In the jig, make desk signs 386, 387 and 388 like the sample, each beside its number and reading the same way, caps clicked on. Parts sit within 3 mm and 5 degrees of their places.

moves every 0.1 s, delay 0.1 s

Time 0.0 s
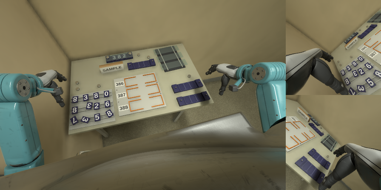C562 R579626333500600500475500597096t515488623i521606624m504606625e591597242 L416610313500600500525500403096t515512623i521394624m504394625e418605232

hold
B500496500
B498487499
B497475498
B495462497
B494451497
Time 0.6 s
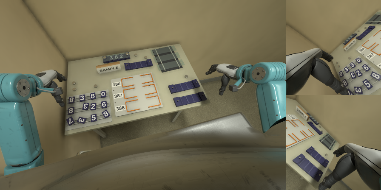C562 R579626333500600500475500597096t515488623i521606624m504606625e592597242 L416610313500600500525500403096t515512623i521394624m504394625e419605232

B493444496
B493440495
B493438495
B493439496
B493442496
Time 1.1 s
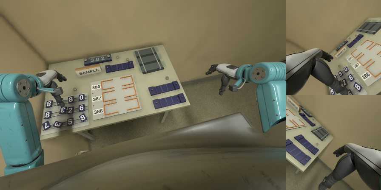C562 R579626333500600500475500597096t515488623i521606624m504606625e591597241 L416610313500600500525500403096t515512623i521394624m504394625e418605232

B494449496
B495458497
B496469498
B498481499
B499493499
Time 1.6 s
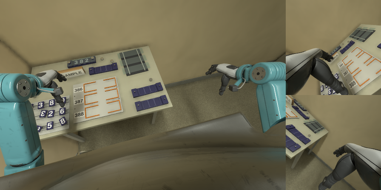C562 R579626333500600500475500597096t515488623i521606624m504606625e590597241 L416609313500600500525500403096t515512623i521394624m504394625e417605232

hold
hold
hold
hold
hold
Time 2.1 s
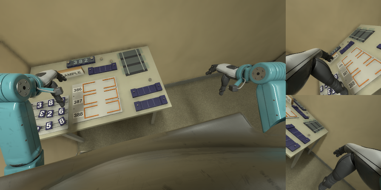C562 R579626333500600500475500597096t515488623i521606624m504606625e591597241 L416610313500600500525500403096t515512623i521394624m504394625e418605232

hold
R499499500 L499500500m500501500
R495497501t500506501i500494501m500494500 L498499501t500494501i500506501m500506500e495499500
R488493502t500511501i500489501m500488500 L495498502t500489501i500511501m500512500e489497501
R479492502500500499500t500511501i500488501m500488500 L491498502t500489501i500512501m500512500e486496500
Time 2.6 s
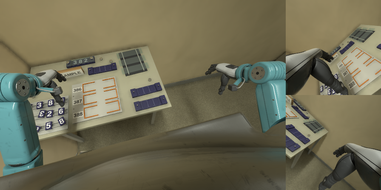C562 R577624333500600500475500597091t515494624i521599626m504601625e590598243 L415609313500600500525500403091t515506624i521401625m504400625e416604232

R472492503501500498500t500511500i500490500m500488500 L489499503t500491500i500508500m500506500e486496500
R469494504t500509501i500495501m500498500 L488500504t500490501i500505501m500502500e489496500
R469495504500499499500t500501500i500499500m500499500 L488501504t500498500i500501500m500502500e492497501
R469497504500499499500t500504500i500499500m500499500 L487502504t500495500i500502500
R469498504t500515500i500491500m500493500 L487502504t500485500i500510500m500506500
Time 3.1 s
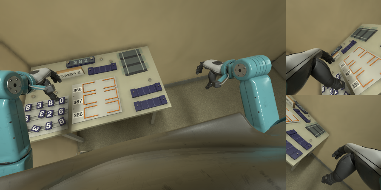C562 R561621335503600501475500597072t515504625i521590626m504592625e585601248 L409609315500600500525500403072t515496625i521409626m504407625e411602232

R469498504501500499500t500500499i500501500m500498500 L487502504t499500500i500502500m500503500
R469499503t500503500i500499500m500498500 L488502504t500494500i500504500m500504500
R469501503501500499500t500493499i500503499m500501500 L488503503t500508499i500496499m499500500
R469502504500499498500t500496500 L488503503m500499500
R469503504 L487504504m500499500
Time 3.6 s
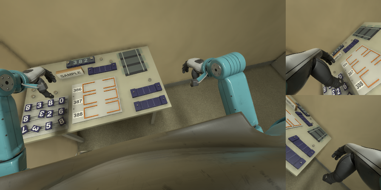C562 R545621337505600502474499597067t515507624i521588625m504589625e576604254 L402611317500600500525500403066t515493624i521412625m504411625e408601233

R471504503500500499500 L488505504t500503500
R477505503501500499500 L491505502
R483506502 L494504501
R491505501 L497503501
hold
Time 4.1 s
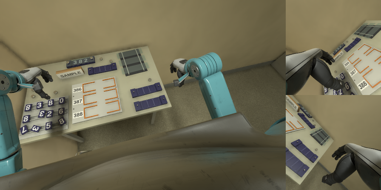C562 R534624339507600503474499597069t515505624i521589625m504589625e569606257 L398613318500600500525500403070t515496624i521411625m504411625e407601233

R500500500
hold
B500501500
B501509500
B502521500
B502527500
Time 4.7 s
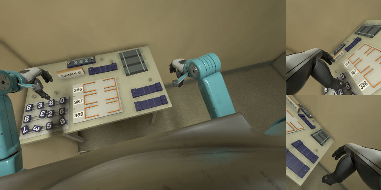C563 R534624339506600503474499597069t515505624i521589625m504589625e568606256 L397613318500600500525500403070t515496624i521411625m504411625e405601232

B502520501
hold
L505498501
hold
hold
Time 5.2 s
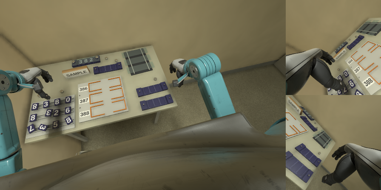C563 R534624339506600503474499597069t515505624i521589625m504589625e568606256 L397613318500600500525500403070t515496624i521411625m504411625e405601232

hold
hold
hold
hold
hold
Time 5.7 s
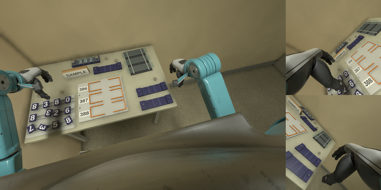C562 R534624339506600503474499597069t515505624i521589625m504589625e569606257 L398613318500600500525500403070t515496624i521411625m504411625e406601232

hold
R500503500 L500503500
R501508500e501507500 L501508500e497507499
R500514500e501515501 L500514500e496514500
R500520500e501520502 L499520500e496520500
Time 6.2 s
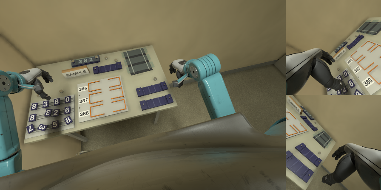C562 R534624338507600503474499597069t515505624i521589625m504589625e570606256 L398613318500600500525500403070t515496624i521411625m504411625e406601232

R500523501e502521500 L500523501e497521499
R500527500e502521499 L501527500e498522498
R500526500e501521499 L500526500e498522498
R500523500e501521500 L499523500e497521499
R500521500e501521501 L500521500e497521500
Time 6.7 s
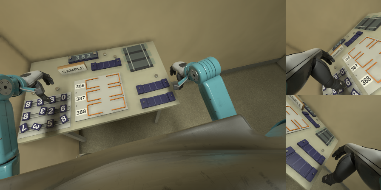C562 R535626336507600503474499597069t515505624i521589625m504589625e571606254 L398615316500600500525500403070t515496624i521411625m504411625e405601229

R500522500e501521501 L500521500e498521501
R500521499e500521501 L500520500e498521501
R500520500e500521501 L500520500e497521501
R500521500e500521501 L500521500e497521501
R500521500e501521501 L500522500e497521501
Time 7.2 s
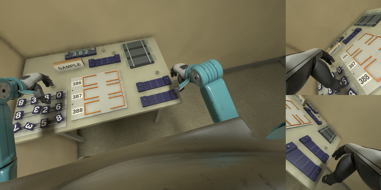C562 R535626334507600503474499597069t515505624i521589625m504589625e572606251 L399615313500600500525500403070t515496624i521411625m504411625e404601226

R500521500e501521501 L500522500e497521501
R500522500e501521501 L500522500e497522501
R500522500e500522501 L500521500e497522501
R500521500e500522502 L500521500e497522501
R500521500e501522501 L500522500e497522501
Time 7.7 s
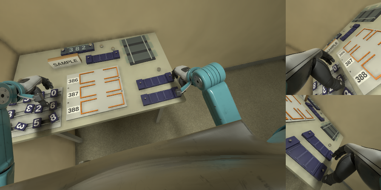C562 R536625330507600503474499597069t515505624i521589625m504589625e573605248 L400615310500600500525500403070t515496624i521411625m504411625e404600223

R500520500e501521502 L500520500e496521501
R500516500e501521503 L500515500e495520503
R500509500e500516504 L500509500e495514503
Le496506501
hold
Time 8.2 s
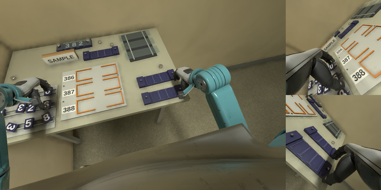C563 R537623327506600503474499597069t515505624i521589625m504589625e574605246 L401612307500600500525500403070t515496624i521411625m504411625e402600220

hold
hold
hold
R501509500
R501516499
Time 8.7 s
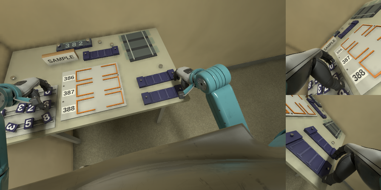C562 R537624327507600503474499597069t515505624i521589625m504589625e575605246 L401612307500600500525500403070t515496624i521411625m504411625e402600221

R501519499
R500518500
R500514500
R500508500
hold
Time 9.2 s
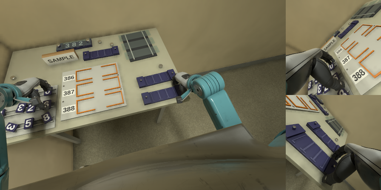C562 R538632327507600503474499597069t515505624i521589625m504589625e575605242 L401612307500600500525500403070t515496624i521411625m504411625e402600221

R500501500
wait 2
Rt500506500i500493500m500494500
Rt500511500i500488500m500489500
Rt500512500i500487500m500488500
Rt500510500i500495500m500495500
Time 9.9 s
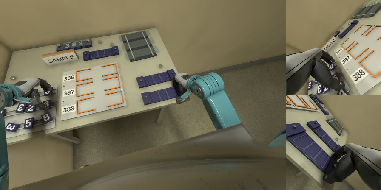C562 R537632327506600503474499597055t515511625i521580625m504581626e575605242 L401612307500600500525500403070t515496624i521411625m504411625e402600221

Rt500505500i500497500m500499500
Rt501520497i500489498m500495498
Rt502532493i499480496m500490497
Rt503536491i499477495m500488497
R500499500499500502500t503536491i499475495m500486497
R501496501498500505500
R502493501498500508500
R502489501498500509500
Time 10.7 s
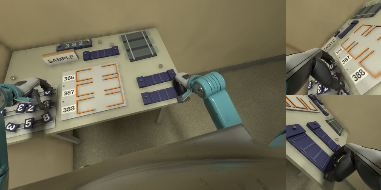C562 R538631327502600501474500597052t515513625i521579625m504580625e576605242 L401612307500600500525500403070t515496624i521411625m504411625e402600221

R501484500498500507500
R500479500t502534492i500477496m501488498
R490478499t502533492i500478496
R474482497t502531493i500479496m501489498
R456487494499500499500t502530493i499480496m500489498
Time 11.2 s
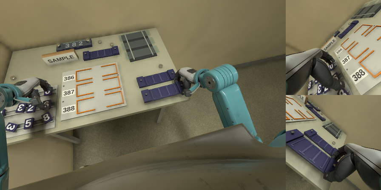C562 R535622327494600499474499597052t515513625i521579626m504580625e574605247 L401612307500600500525500403070t515496624i521411625m504411625e402600221

R442487492498500498500e470505527
R434487491t502529494e475501537
R433490491498501499500e476497543
R433493491498501499500t502530494e473493546
R433495491498500499500e470488547
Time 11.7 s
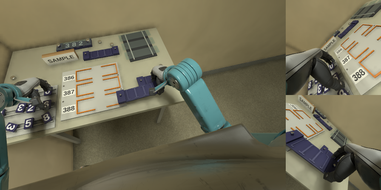C562 R503616322497600497475503597052t515513625i521579626m504580625e559605266 L401612307500600500525500403070t515496624i521411625m504411625e402600221

R433498491498500499500e462487538
R433502491498500499500e451489521
R440505491e453491507
R455507493499499500500e468491507
R473509496e485493508
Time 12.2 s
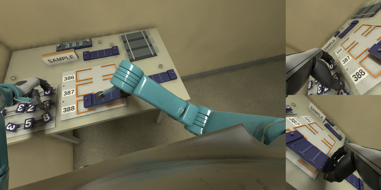C562 R470617318500600494476506597052t515513625i521579626m504580625e538599278 L401612307500600500525500403070t515496624i521411625m504411625e402600221

R489511499e498498503
R498509499e503501499
R500505500
R500503500
hold
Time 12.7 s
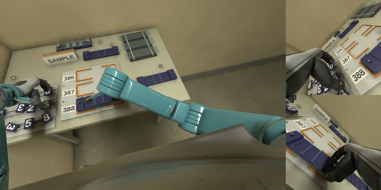C562 R465621317500600494475506597052t515513625i521579626m504580625e537599279 L401612307500600500525500403070t515496624i521411625m504411625e402600221

hold
hold
R501508500499501504500
R501516500498501507500
R502516500498500505500
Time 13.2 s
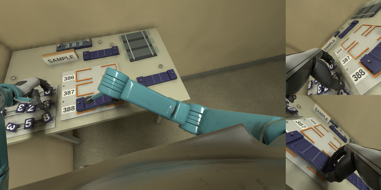C562 R465624317497600493475506597052t515513625i521579626m504580625e540600277 L401612307500600500525500403070t515496624i521411625m504411625e402600220

R501510500
R500506500
R499504500
R498502500
R496501499500500501500
